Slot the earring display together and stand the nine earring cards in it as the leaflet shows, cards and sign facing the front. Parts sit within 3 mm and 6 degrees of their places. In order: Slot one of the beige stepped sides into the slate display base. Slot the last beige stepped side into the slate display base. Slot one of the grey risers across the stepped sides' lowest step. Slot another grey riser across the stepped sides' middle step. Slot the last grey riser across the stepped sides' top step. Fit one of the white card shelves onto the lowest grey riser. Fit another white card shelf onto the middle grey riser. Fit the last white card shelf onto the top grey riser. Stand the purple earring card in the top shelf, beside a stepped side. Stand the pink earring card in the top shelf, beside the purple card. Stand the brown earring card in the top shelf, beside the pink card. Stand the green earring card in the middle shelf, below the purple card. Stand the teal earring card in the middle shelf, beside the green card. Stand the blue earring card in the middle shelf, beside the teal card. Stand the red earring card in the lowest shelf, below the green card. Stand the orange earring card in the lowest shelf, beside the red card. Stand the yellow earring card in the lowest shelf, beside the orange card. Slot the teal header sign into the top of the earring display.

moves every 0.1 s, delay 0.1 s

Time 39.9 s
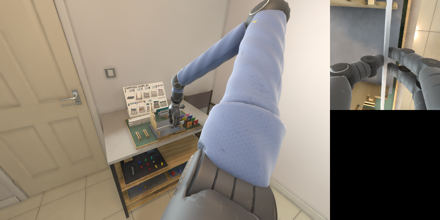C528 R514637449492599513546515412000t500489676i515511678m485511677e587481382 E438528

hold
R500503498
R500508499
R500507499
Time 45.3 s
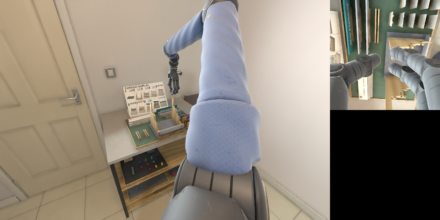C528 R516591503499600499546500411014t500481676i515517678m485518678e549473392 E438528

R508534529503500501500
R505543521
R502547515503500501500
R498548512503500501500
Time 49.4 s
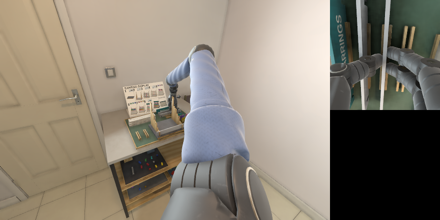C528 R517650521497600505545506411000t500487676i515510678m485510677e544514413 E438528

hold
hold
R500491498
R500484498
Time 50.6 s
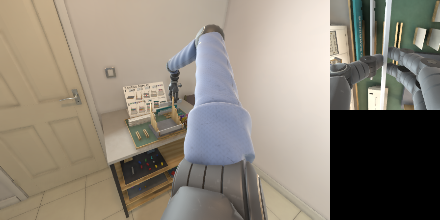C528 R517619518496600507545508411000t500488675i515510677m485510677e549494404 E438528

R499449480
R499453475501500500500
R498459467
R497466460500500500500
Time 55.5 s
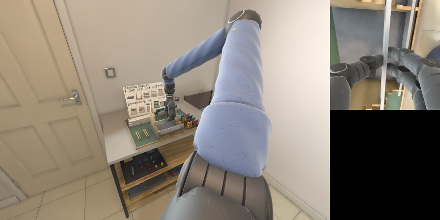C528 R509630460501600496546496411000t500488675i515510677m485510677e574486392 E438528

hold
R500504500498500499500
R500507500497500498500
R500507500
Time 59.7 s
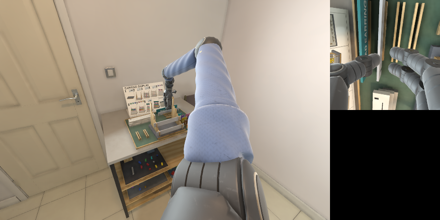C528 R507636522492599513546515412014t500481676i515517678m485517678e550506410 E438528

R519513514505500501500
R510507505
hold
hold
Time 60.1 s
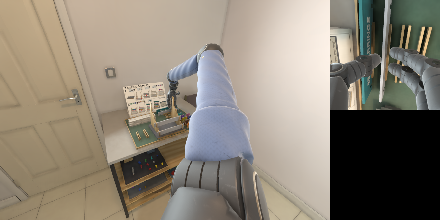C528 R513642527491598517546519413014t500481676i515517678m485517678e554513411 E438528

hold
hold
R501498498500500501500
R501498498
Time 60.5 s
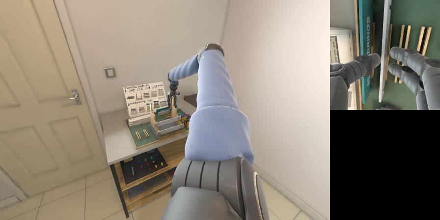C528 R513642527491598517545520413014t500481676i515517678m485517678e554513411 E438528

hold
hold
R499507500
R499515502
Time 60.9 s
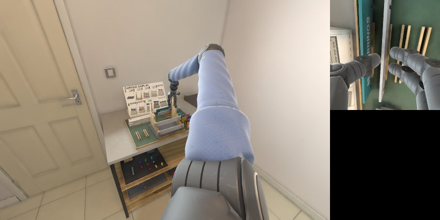C528 R513642528490598517545520413014t500481676i515517678m485517678e555513411 E438528

R499519502
R499515501
R499507500
hold
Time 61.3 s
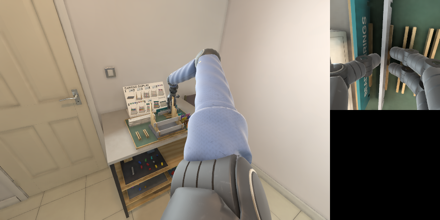C528 R512650529490598517545520413014t500481676i515517678m485517678e552518413 E438528

hold
Rt500504500i500496500m500496500
R501498498t500505500i500495500m500495500
hold
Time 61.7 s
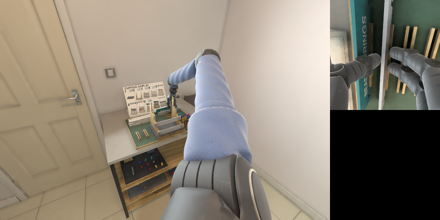C528 R512650529490598517545520413011t500483676i515516678m485516678e552518413 E438528

R501498498t500505500i500495500m500495500
Rt500505500i500495500m500495500
Rt500501500i500499500m500499500
Rt500510495i500492496m500492496
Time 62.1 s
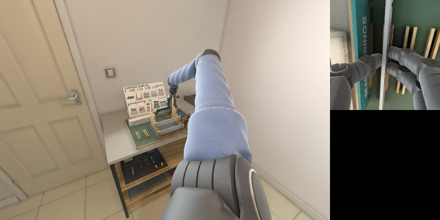C528 R512650529490598517545520413004t500486677i515512679m485512679e552519413 E438528

Rt500520489i500485492m500485492
Rt500527484i500479489m500479489
Rt500525486
Rt500525486i500479490m500479490
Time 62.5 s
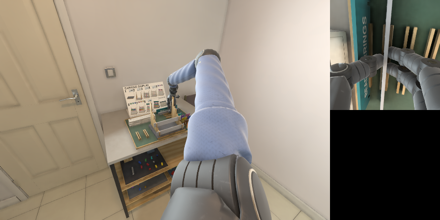C528 R512651529490598517545520413000t500489675i515511677m485511677e552519413 E438528

hold
hold
hold
hold
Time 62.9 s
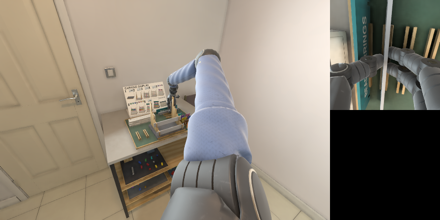C528 R512650529490598517545520413000t500489675i515511677m485511677e552519413 E438528

hold
R500497498
hold
hold
hold
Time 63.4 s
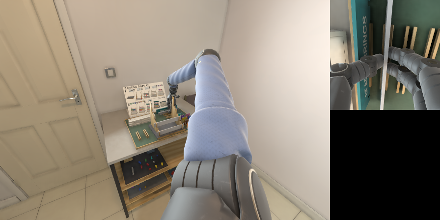C528 R512650529490598517545520413000t500489675i515511677m485511677e552518413 E438528

R500491498
R500484498
R500474498
R499466496
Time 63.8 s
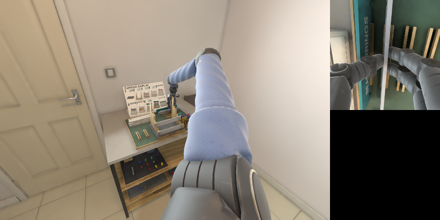C528 R512648529490598517545520413000t500489675i515511677m485511677e552517413 E438528

R497457491
R495450487499500499500
R493447484
R492448481
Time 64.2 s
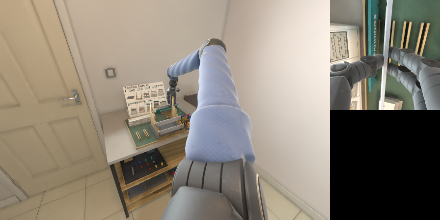C528 R511631526490598517545520413000t500489675i515511677m485511677e554506408 E438528

R493450478
R493451475t500524488
R493454471498500499500
R494456467
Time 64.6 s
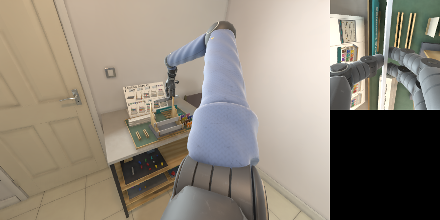C528 R508610518491598518545520413000t500489675i515511677m485511677e558491401 E438528

R495461462
R497466457498500500500
R499472453
R500477452498500499500
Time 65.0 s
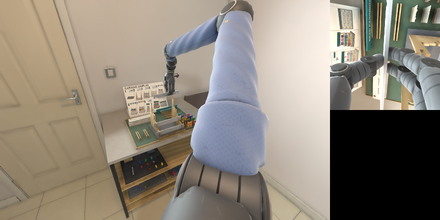C528 R506593502491598516546519413000t500489675i515511677m485511677e566478391 E438528

R501490453497500499500
R499504456
R497522463
R493535469498500499500
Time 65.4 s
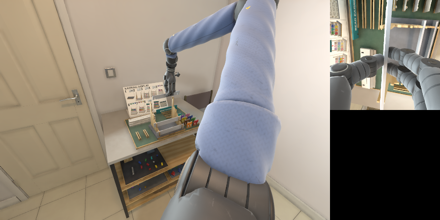C528 R506589483492599515546517413000t500489675i515511677m485511678e576472382 E438528

R492542477
R493541483
R497531490
R499519495
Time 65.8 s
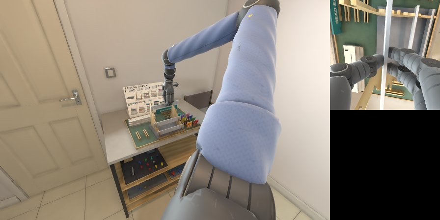C528 R503606473493599513546515412000t500489675i515511677m485511678e579479384 E438528

R500508497
hold
hold
hold
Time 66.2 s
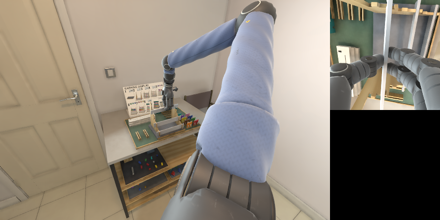C528 R503612472493599513546515412000t500489675i515511677m485511678e580482386 E438528

R501500498
R501502497
R501504497i500478489m500478489
R500504498
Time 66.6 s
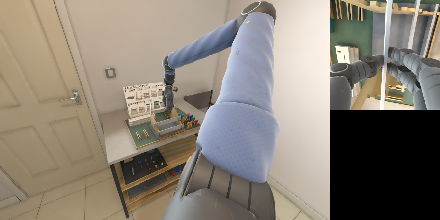C528 R503613471493599513546515412000t500489675i515511677m485511678e580482387 E438528

R500502499
hold
hold
hold
R501503498
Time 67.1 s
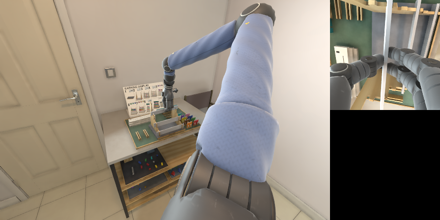C528 R503615471493599513546515412000t500489675i515511677m485511677e580483387 E438528

R500507498
R500507499500500501500
R500504499
R501501498499500500500
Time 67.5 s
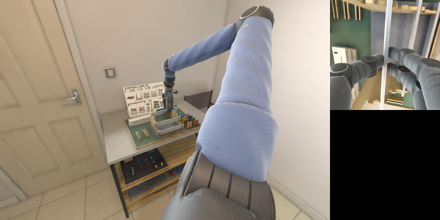C528 R503618471492599513546515412000t500489675i515511677m485511677e581485388 E438528

R501499497498500499500
R500499498495500497500
R499500500492500495500
R499501502491500495500
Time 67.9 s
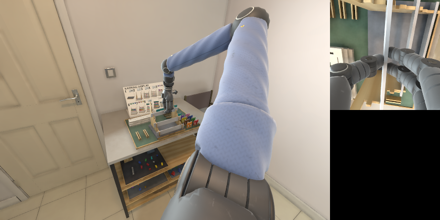C528 R503618471495600508546509412000t500489675i515511677m485511677e578485390 E438528

R499502501492499496500
R500500499495500498500
R500498498
R500497498500500500500
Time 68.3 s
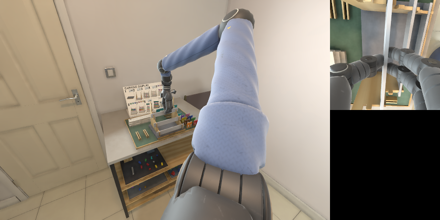C528 R503619471500600498546498411000t500489675i515511677m485511677e568485394 E438528

hold
hold
R500503499498500499500
R501507500497500498500
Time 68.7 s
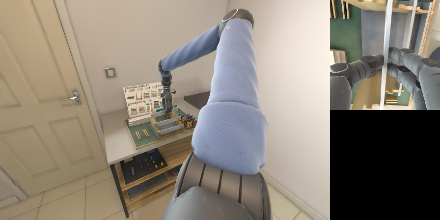C528 R503619472501600497546497411000t500489675i515511677m485511677e568485394 E438528

R501507500
R500503499
hold
hold
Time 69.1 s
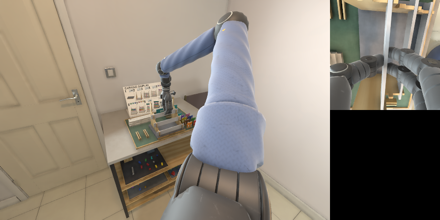C528 R503622472502600495546494412000t500489675i515511677m485511677e565487396 E438528

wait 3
Rt500518491i500483492m500483492
Rt500506498i500494498m500494498
Rt500499500i500501500m500501500
Rt500498500i500502500m500502500
Rt500497500i500503500m500503500
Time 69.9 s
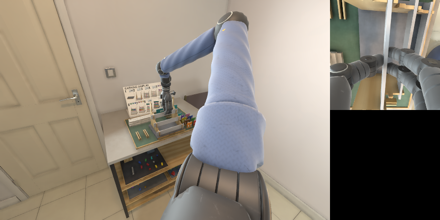C528 R503622472502600495546495412002t500488676i515512678m485512678e565487396 E438528

Rt500497500i500503500m500503500
hold
Rt500498500i500502500m500502500
Rt500498500i500502500m500502500
Rt500498500
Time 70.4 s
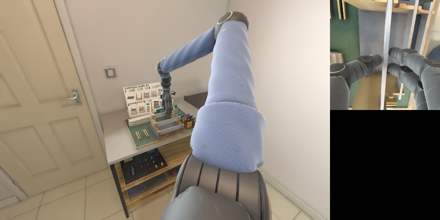C528 R503622472502600495546494412010t500483676i515516678m485516678e565487396 E438528

hold
Rt500498500m500501500
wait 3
R500488499
R499478501t500495501i500505500m500505500
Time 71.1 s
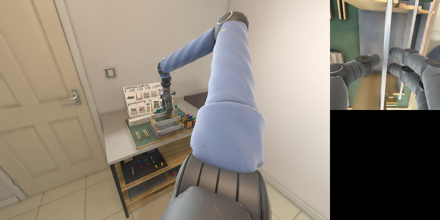C528 R503622472502600495546494412014t500481676i515517678m485517678e565487396 E438528

R493476505t500487501i500514500m500513500
R485482511t500479500i500521500m500521500
R477492519t500483500i500518500m500518500e473513516
R472500524e467519520
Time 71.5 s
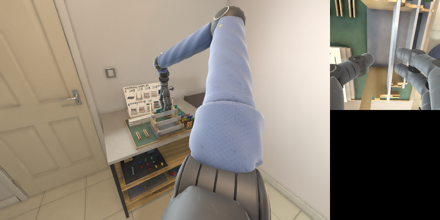C528 R498614476502600495546495412044t500466677i515532678m485532678e560483396 E438528

R471507525
R470509524
R470512522
R469515520
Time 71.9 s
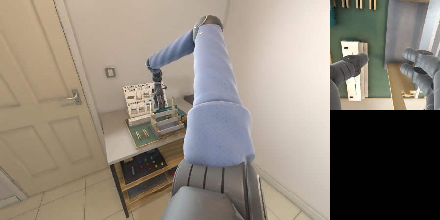C528 R485617487503600494546493412057t500460677i515539678m485539678e544489403 E438528

R468517518e457518513
R465518516e453515510
R459520510e455520510
R454523504e459524509
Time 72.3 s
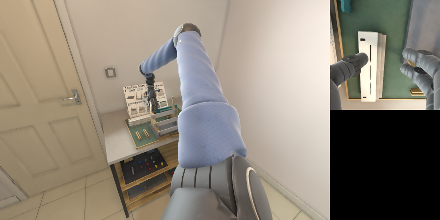C528 R470626495503600494546493411058t500460677i515539678m485540678e525494407 E438528

R454524497
R459521493
R470517492
R482512494
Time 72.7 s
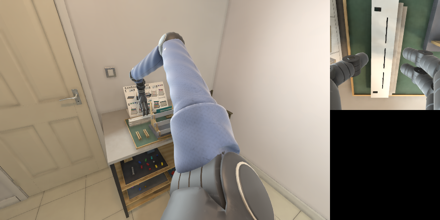C528 R452637494503600494546493411058t500460677i515539678m485540678e509502410 E438528

R492505496501501502500
hold
R501497498501500501500
hold
